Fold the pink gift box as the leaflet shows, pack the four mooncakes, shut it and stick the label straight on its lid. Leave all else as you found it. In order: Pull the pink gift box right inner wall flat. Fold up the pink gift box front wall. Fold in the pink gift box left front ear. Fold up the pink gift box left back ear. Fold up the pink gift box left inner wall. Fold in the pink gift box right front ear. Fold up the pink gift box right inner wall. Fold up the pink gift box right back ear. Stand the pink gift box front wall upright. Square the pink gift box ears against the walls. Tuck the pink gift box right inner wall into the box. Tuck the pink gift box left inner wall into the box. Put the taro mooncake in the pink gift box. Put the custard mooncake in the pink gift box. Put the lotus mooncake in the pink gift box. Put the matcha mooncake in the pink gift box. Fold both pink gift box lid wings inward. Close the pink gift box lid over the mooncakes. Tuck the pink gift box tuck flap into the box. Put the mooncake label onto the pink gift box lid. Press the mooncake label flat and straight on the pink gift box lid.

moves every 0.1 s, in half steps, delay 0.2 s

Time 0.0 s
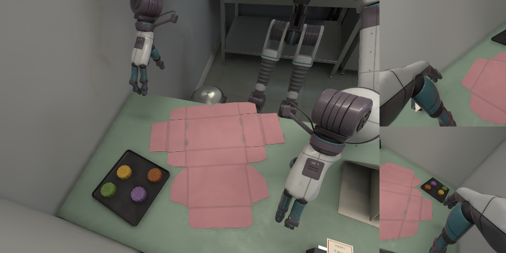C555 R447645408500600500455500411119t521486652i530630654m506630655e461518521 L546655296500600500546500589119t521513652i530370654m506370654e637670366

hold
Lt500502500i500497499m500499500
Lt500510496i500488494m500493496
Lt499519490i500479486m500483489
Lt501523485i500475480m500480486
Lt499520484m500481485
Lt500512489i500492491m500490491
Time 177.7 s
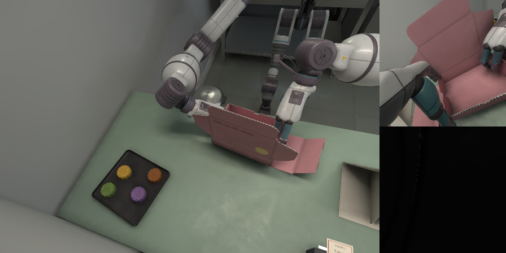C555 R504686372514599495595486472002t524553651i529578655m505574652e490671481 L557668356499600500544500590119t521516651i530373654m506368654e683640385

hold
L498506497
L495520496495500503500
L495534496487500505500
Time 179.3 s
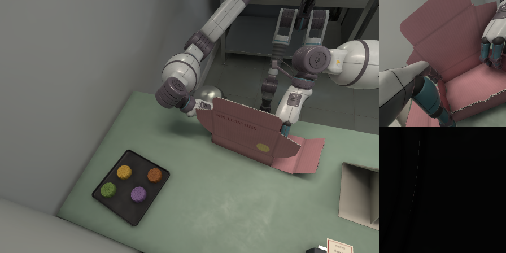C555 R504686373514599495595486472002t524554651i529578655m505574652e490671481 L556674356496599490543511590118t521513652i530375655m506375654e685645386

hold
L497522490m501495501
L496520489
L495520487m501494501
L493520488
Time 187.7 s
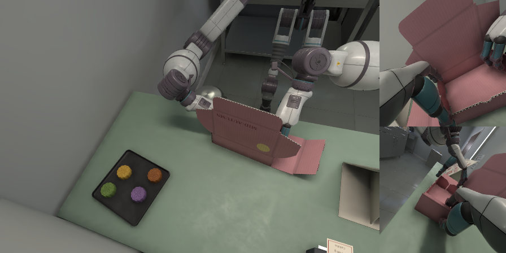C555 R504686373514599491586483452003t522555649i531578654m505579654e488675489 L556674355496599491543510590114t521511653i530379655m506373653e685645386

R496534498
R493534500
R491532501
hold
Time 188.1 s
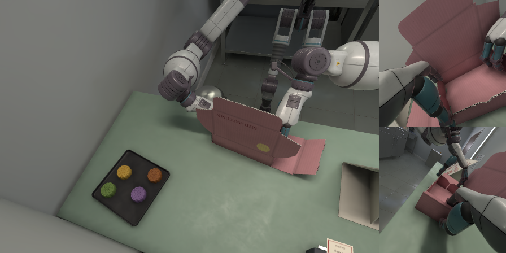C555 R504687373514599491586483452003t522555649i530578654m505579654e489676489 L556674355496599491543510590114t521511653i530379655m506373653e684645386

hold
R496520498
R500510496t502511496i499487496m501493498
R501502495t501504498i500495499m500498499
R503494493t500501500i500501500m500501500
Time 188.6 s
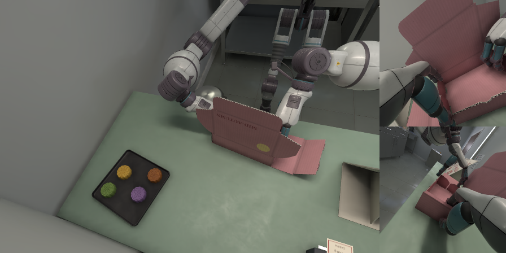C555 R504687373514599491586483452003t522556649i530579654m505579654e489676489 L556674354496599491543510590114t521511653i530379655m506374653e684645386

R504482495t500500499
R504474495t500501499i500501500m500501500
R502470496t500502499i500501500m500501500
R502468496500502500500t500500499i500503500m500503500
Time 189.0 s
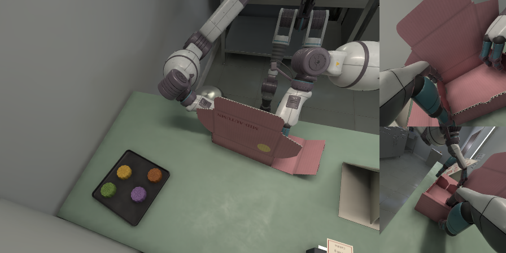C555 R505684373514599492586484452008t522552650i530580654m505581654e488675488 L556674354496599491543510590114t520512652i530379655m505375653e684645386

R503458498500506500500t500490501i500508500m500507500
R507446500500510500500t500478502i500512500m500512500
R508438502500512500500t500470502i500513500m500514499
R508442502499514498500t500475501i500508500m500508500
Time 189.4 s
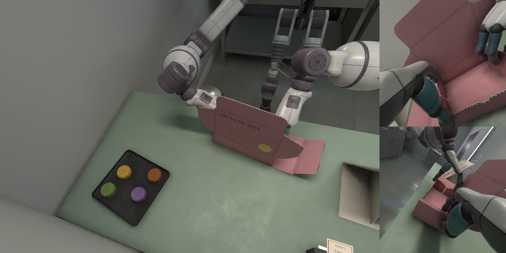C555 R506676373513599492585485449021t522545651i530587654m505587654e488673487 L555674354496599491543510590114t521512653i530379655m506375653e684645386

R508462498493528497500i500502500m500501500
R509486495486544497500t500500501i500498500m500497501
R509500495482552497500t500505501i500497500m500496500
R510500497481554495500i500497500
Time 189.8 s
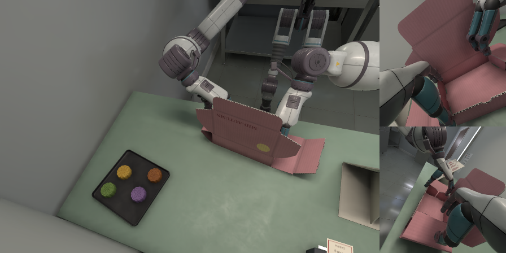C555 R508665373512598487575482437059t521517652i530596654m505596654e486671489 L555674354496599491543510590114t521512653i530379655m506375653e684645386

R510500497480554493500t500503500
R511500498479554496500
R509500499479554496500
R510500501479552496500
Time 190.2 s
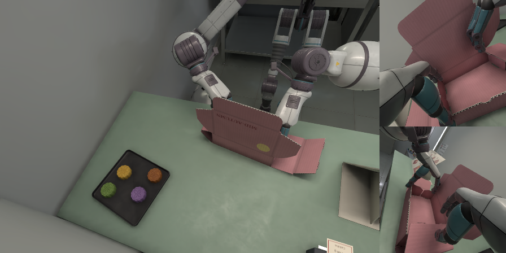C555 R510664372508595470545470416050t522523653i530593654m505593654e486680501 L555674354496599491543510590114t521511653i530379655m506375653e684645386

R510500501481552495500
R513502502482554497500
R513502502480554498500
R513504499480554498500
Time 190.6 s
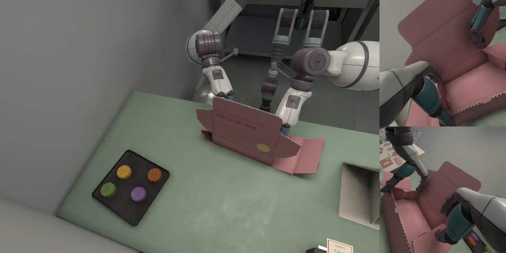C555 R511663372497590457511457410049t522523653i530593654m505593654e491690510 L555674354496599491543510590114t521511653i530379655m506375653e684645386

R511508496482554497500
R510514489483556499500
R508526486486556499500
R505536485488556500500
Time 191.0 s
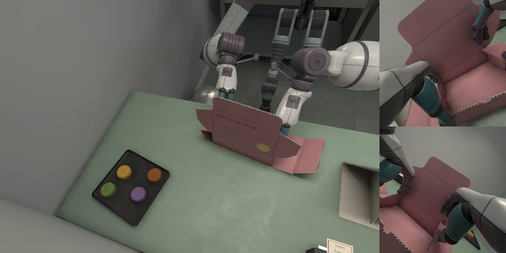C555 R513663372482584449476446420049t522523653i530593654m505593654e506703508 L555674354496599491543510590114t521511653i530379655m506375653e684645386

R500548493495558503500
R500556500499556503500
R501538502502536503500
hold
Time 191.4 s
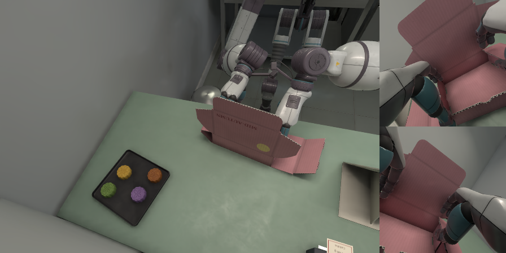C555 R513669371464581453447441439048t522524653i530593654m505593654e528715501 L555674354496599491543510590114t521511653i530379655m506375653e684645386

hold
hold
R501484495500486500500
R502462492500468500500
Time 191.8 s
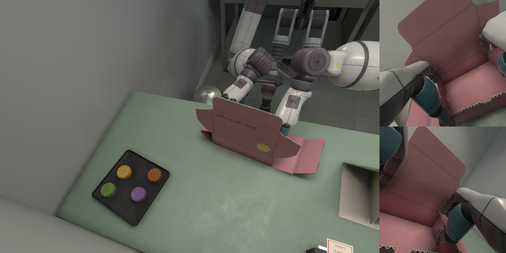C555 R512672372458581458441441445049t522524653i530593654m505593654e536717498 L555674354496599491543510590114t521511653i530379655m506375653e684645386

R497450495500450500500
R491454501499438498500t500497500i500502500m500503500e389458548
R479470512498436497500i500503500
R471488522495438496500
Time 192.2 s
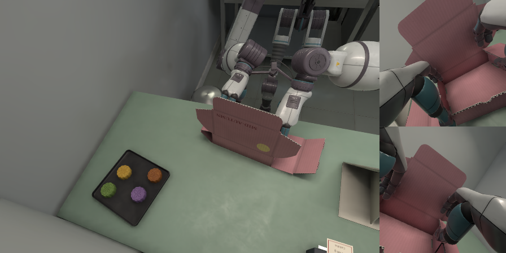C555 R514666370466580451453441434049t522524653i530593654m505593654e527714500 L555674354496599491543510589114t521511653i530379655m506375653e684645386

R466502525492440495500
R465504523492440495500
R467502519492446495500
R472502515492452495500
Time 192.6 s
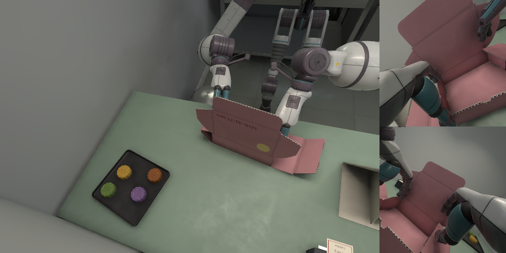C555 R510662374494579439489439422054t521521653i530596654m505596654e503704518 L555674354496599491543510589114t521511653i530379655m506375653e684645386

R474506511494456494500e426418551
R472506507495456496500e459452522
R471508506495456496500e500500488
R472510503495454496500e524528458 Le499496498
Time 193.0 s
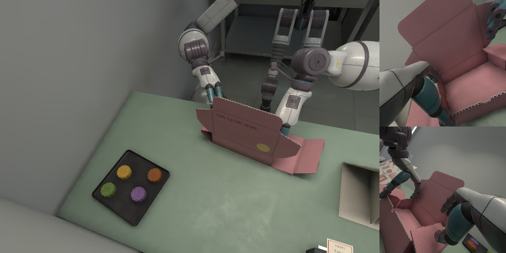C555 R505663378515577438514436425055t521521653i530596654m505596654e484687533 L555674354496599491543510589114t521511653i530379655m506375653e684645386

R472514500495448496500e523522437
R471514499495442496500e516504421
R470516497493440497500
R471518494493440497500
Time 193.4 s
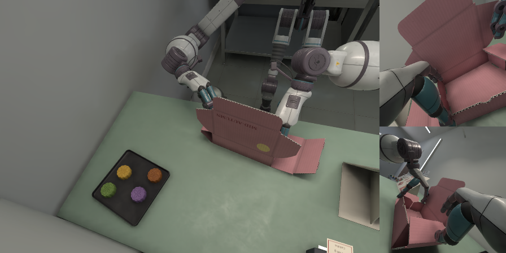C555 R500665379537574444537433436055t521521653i530596654m505596654e486689527 L555674354496599491543510589114t521511653i530379655m506375653e685644386

R472520491495440496500
R478520490496448498500
R490528492499470498500
R501536495501488502500
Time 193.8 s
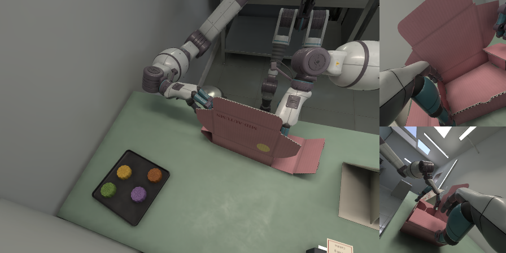C555 R495668379559570460558429460055t521521653i530596654m505596654e488685507 L555674354496599491543510590114t521511653i530379655m506375653e685644386

R507542496
R511532491t500503500i500498500m500498500
R523518484505500504500t500505500i500496500m500495500
R532502479506500510500i500496500
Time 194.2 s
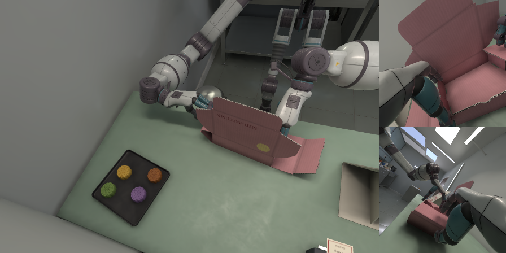C555 R496675378562570465562429466055t521521653i530596654m505596654e490683499 L555674354496599491543510590114t521511653i530379655m506375653e685644386

R535494477512500521500t500501500i500499500m501500500
R532494479518500531500t500505500i500497500m500499500
R530496480520500537500e473456486
R530502480520502537500t500507499i500496500m500498500e476458484
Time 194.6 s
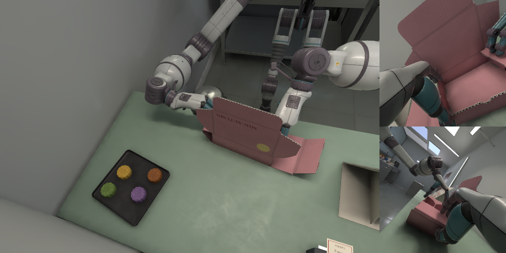C555 R502676375554579470568438462047t522525653i530592654m506592654e490682497 L555674354496599491543510590113t521511653i530379655m506375653e685644386

R530506480520502537500m500497500e483460475
R528508481522500536500i500497500m500497500e489462469
R525510483521500534500t500503500e492462467
R518512487517500529500t500505499i500497499m500498499
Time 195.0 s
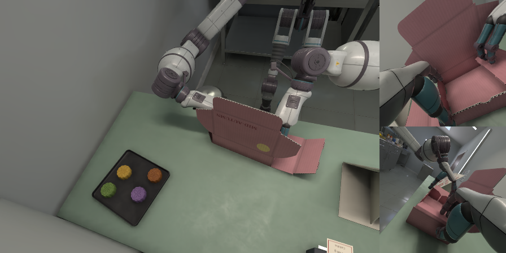C555 R507677372530594483582465454039t522530652i530588654m506590654e485674493 L555674354496599491543510590114t521511653i530379655m506375653e685644386

R509514492512500523500t501507499m500498499
R502514496509500515500t501510499i500497500m500497500
R499514498506500510500t501510499i500497500
R496512498504500507500t501510499i500496500m500497500
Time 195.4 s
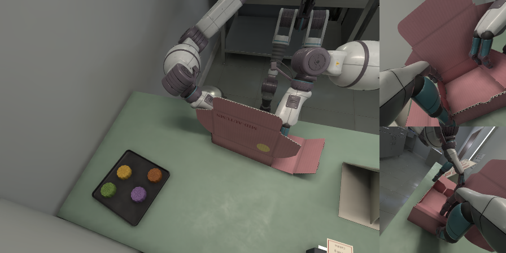C555 R509679371510599494586488451035t522531652i530585654m506587653e484667487 L555674354496599491543510589114t521511653i530379655m506375653e685644386

R496512500503498505500t500510498i500494499m500496499
R496510500t500510498i500493499
R496510500499500498500t500510498i500493499m500496500
R495510499t501510498i500494499m500497500
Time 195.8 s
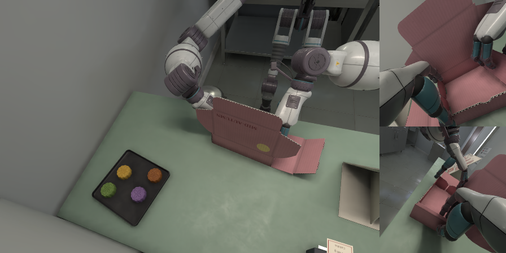C555 R508680371505600497587494451025t522537652i530581654m506583653e483665486 L555674354496599491543510589114t521511653i530379655m506375653e685644386

R495510499500500496500t501511497i499494498m500496499
R497510499t501511497i499493498m500496499
R497510499t501511497i500493498
R497508499t501510498i500493499m500497500
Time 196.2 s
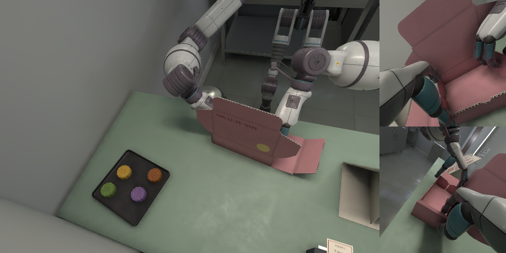C555 R507681372506600496587493451015t522542651i530577653m506579653e483666487 L555674354496599491543510589114t521511653i530379655m506375653e685644386

Rt501511497i500493498m500497500
R499506498t501511497i500493498m500497500
R497506499499500498500t501513496i500492497m500497499
R497506499498500497500t501513496i500491497m500496499
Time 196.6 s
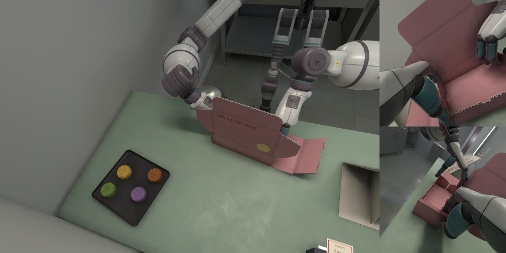C555 R506682372506600496587493451008t522546650i530573653m506575652e483666488 L555674354496599491543510589114t521511653i530379655m506375653e685644386

Rt501513496i500490497
Rt501514496i500489497m501495499
Rt501515495i499488496m501494498
Rt501517494i499487495
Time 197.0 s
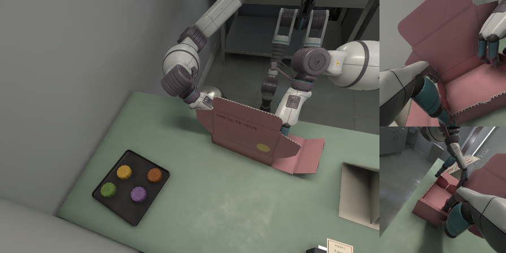C555 R506682373507600495586491451005t522548650i530573653m506574653e483666489 L555674354496599491543510589114t521511653i530379655m506375653e685644386

Rt502518493i499486495m500493497
Rt502519493i500485495
Rm500492497
hold
R499506498t501512496i499491497m500495498
R498500504503504501500t500502499i500499499m500499499
R495498508505510501500t500501500i500500499m500500499
R495498508508514502500t500499500i500500499m500500499
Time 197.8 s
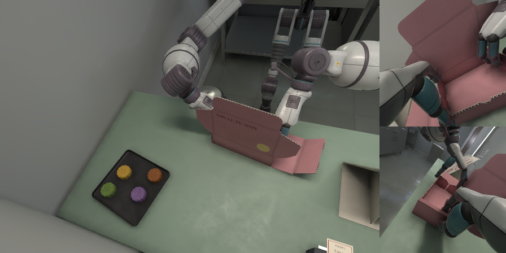C555 R506681373507600495586491451004t522548651i530572654m506573653e483666489 L555674354496599491543510589114t521511653i530379655m506375653e685644386

R494498506508516502500t501500500i500498500
R493498504508518502500t500499500i500498500
R491498505509520504500t500497500i500500499m501500499
R493498504512522504500t500491501i500505499m501503499
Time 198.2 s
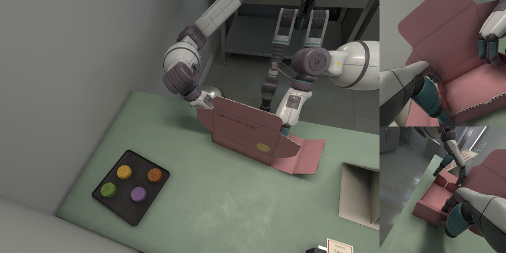C555 R506681374506600499583495444008t522548651i530575654m505577654e482666490 L555674354496599491544510589114t521511652i530379655m506375653e685644386

R493496504512522504500t500494501i500502500m501498499
R496496505512522504500t500492501i499504500m500500499
R496498505510524506500t500493501i499504500
R497496507512526504500t500490501i500508500m500501498
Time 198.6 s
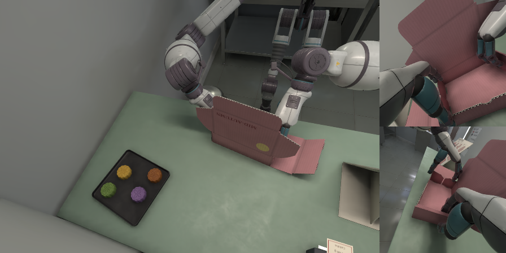C555 R505680375503600507573503431021t522541652i530580654m506584655e481664491 L555674354496599491544510589114t521512652i530379655m507375653e685644386

R499494505512526504500t500495501i500503501m500497498
R500494504513526506500t500494501i500504501m500498498
R500494504513526506500t500496500
R500494504515526505500t500493500i500506500m500499498
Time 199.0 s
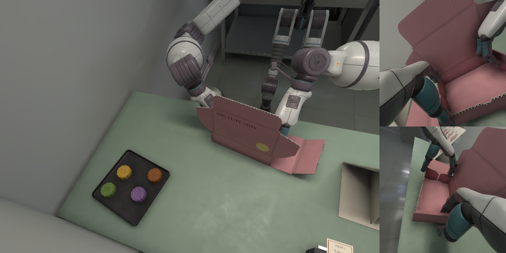C555 R505679377501599515559511420037t522532653i530586654m506591655e480663491 L555674354496599491544510589114t521512652i530379655m507375653e685644386

R502494503515528505500t500497500i500502500m500494498
R504494502513530506500t500496500i500504499m500495497
R504492502514530508500t500497500i500503500
R504492502516530507500t500494500i500506500m499497498
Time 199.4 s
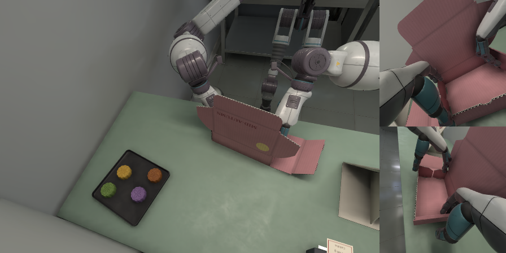C555 R507677378501597525543522413048t521526653i529591655m506597655e480661489 L555674354496599491544510589114t520512652i530379655m507375653e685644386

R503492501516530507500t500496500i500503500m499495498
R503494498516532507500t500495500i500505500m498497499
R507494496516532507500t500493500i500507500m498500499e505484476
R508494493515534505500t500490500i500510500m498504499
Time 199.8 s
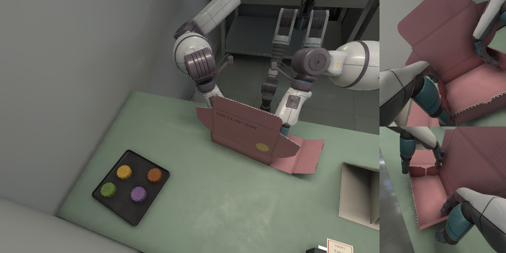C555 R508676379502594533526531409055t521522653i530595655m507598654e480659486 L555674355495599491544510589114t521512652i530379655m507375653e685644386

R507496491512534504500t500489500i500510500m499509500
R508500490508534502500t500489500i500510500m499513500e505494485
R508500490503536501500m499511500e495484499
R508502490501536502500m499509500e490480503
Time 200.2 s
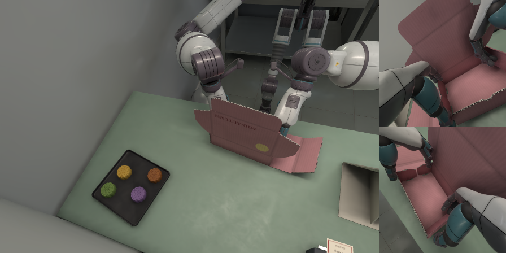C555 R511674378507590542502542409075t521511653i530606655m506605653e482656481 L555674355495599491544510589114t521511653i530379655m507375653e685644386

R507502491500530500500e494488501
R503504493500518500500
R500502496m500501501
Rm500500501
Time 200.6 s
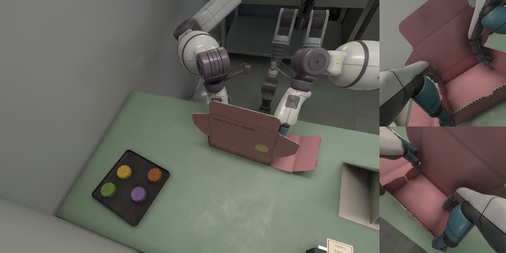C555 R513674377517590541480543412091t521504653i530612655m505617654e481653481 L555674355495599491544510589113t521511653i530379655m508375653e685644386

Rm500499501
Rm500498500
Rm500497500
hold
Rt500501500m500499500
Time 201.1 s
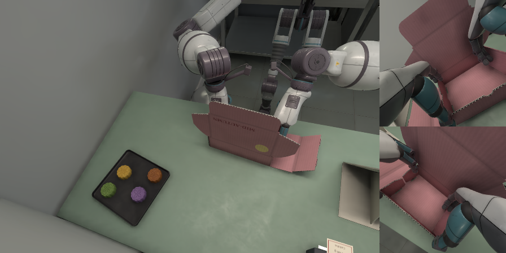C555 R513674376518590540477543413091t521503653i530612655m506617655e481654481 L555674355495599491544510589113t521511653i530379655m508375653e685644386

R498504497503492501500t500502500i500498500m500496500
R494504494507480503500t500503500i500499500m500499500
R493504492510474506500t501511500i500493500m500496500
R493504492510474506500t501518500i500488500m500494500
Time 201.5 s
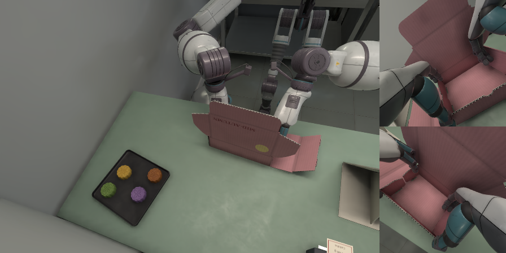C555 R513674376517590541479543412089t521504653i530612655m506615654e481653480 L555674355495599491544510589113t521511653i530379655m508375653e685644386

R495504491508474505500t501523499i500484500m500491500
R495504491508474505500t501523497i500484499m500488499
R494504494505482504500t499488500i500506500m499497500
Rt499479501
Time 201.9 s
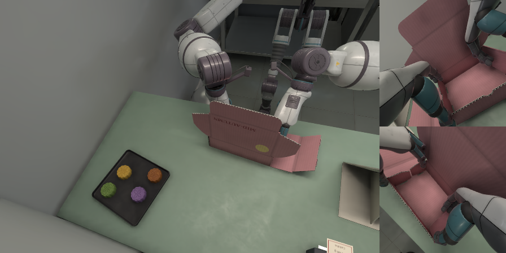C555 R512674376505588548494548413061t522522653i530599655m507608654e482651476 L555674355495599491544510589113t521511653i530379655m508375653e685644386

Rt499478501
R498502497t500493500m499502501
Rt500500499m499502500
Rt500502500
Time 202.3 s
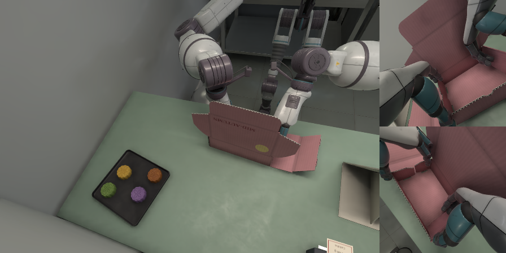C555 R511674375499587550501550413074t521510653i530604655m506604654e483650474 L555674355495599491544510589113t521511653i530379655m508375653e685644386

Rt500502500m499499500
R499506498498498501500t500503500m500499500
R499508498494498501500t500507500i500497500m500498500
R500510500492498502500t500514500i500492500m500496500
R500508500492500502500t501517499i500489499m500494499
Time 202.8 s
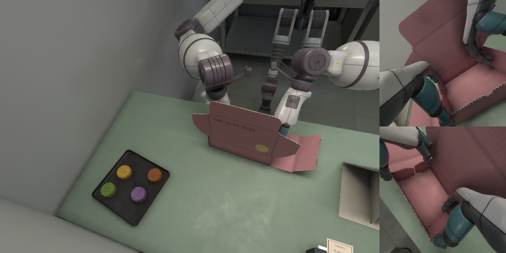C555 R511674375499587549501549413074t522511653i530605655m506605654e483650474 L555674355495599491544510589113t521511653i530379655m508375653e685644386

R500508500491500501500t500497500i500499500m500498500
R500508500491502501500t499492500i500504500m500499500
R497510499494506501500t500491500
R496508498497510499500t500495500i500501500m500500501
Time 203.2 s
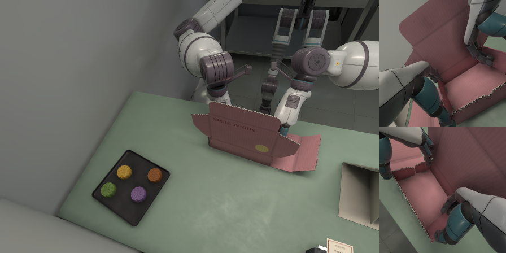C555 R511675375497590544501544410057t522521653i530596654m506601654e481651478 L555674355495599491544510589113t521511653i530379655m508375653e685644386

R496508498500512500500
R496506498500512500500
R496506498498512501500m499500500
R496506498498512501500t500500501
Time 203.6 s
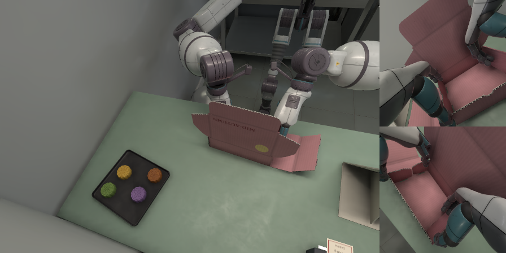C555 R511676375499591541496541409067t521513653i530601655m506601655e481652479 L555674355495599491544510589113t521511653i530379655m508375653e685644386

R497506499500508500500t501501501
Rt501502501
Rt501502500i500499500m500499500
Rt501506499i500496499m500497499
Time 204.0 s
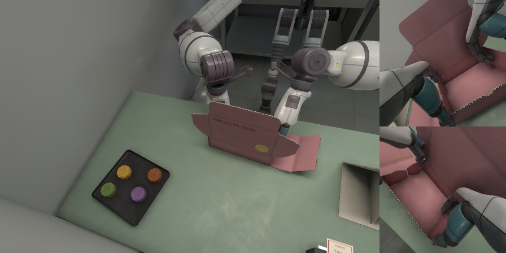C555 R511676375502591541489541409068t520513654i530600655m506601655e481652479 L555674355495599491544510589113t521511653i530379655m508375653e685644386

Rt501511499i500493500m500495499
Rt501513499i500493500
Rt501510500i500498500m500497500
Rt501507500i500502500m500499500
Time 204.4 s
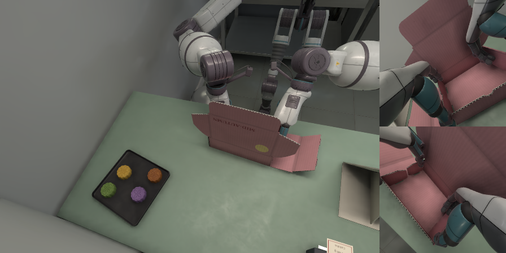C555 R511676375502591541489541410065t521514653i530598654m506601654e481652479 L555674355495599491544510589113t521511653i530379655m508375653e685644386

Rt501506500i500504500m499500500
R496508498498504501500t501504500
R495508499498506501500t501502500i500503500m499501500
R495508499498506501500t501500500i500503500m500501500
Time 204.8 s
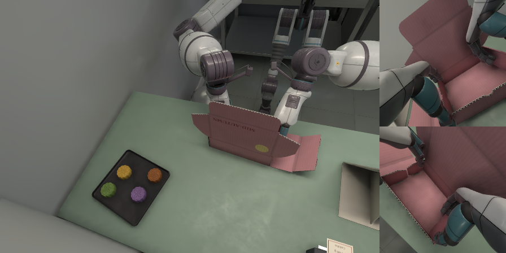C555 R511675375502591541489541410061t521516653i530596654m506599654e481652479 L555674355495599491544510589113t521511653i530379655m508374653e685644386

R495508499498506501500i500503500m500501500
R495508499498506501500
R495508499m499502500
hold
